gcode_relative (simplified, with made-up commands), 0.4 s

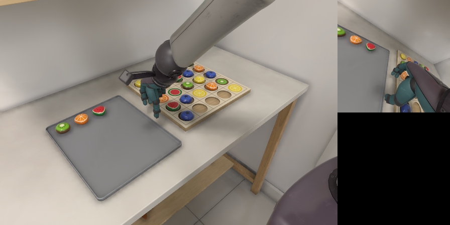R 571 160 814, 0 -1 -100, 99 -13 0, 56, tips 15 11 125, 24 82 126, 7 82 126, -10 41 64, -22 40 58. Camera 53 424 1256, 66 -41 -62, -53 -85 0

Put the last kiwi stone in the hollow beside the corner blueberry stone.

G91 G1 X26.2 Y60.6 Z-0.1 A-0.2 B0.0 C16.6 S56.2
M100 (ring) 0.0 -1.1 0.8
M100 (little) 0.8 -0.2 1.1
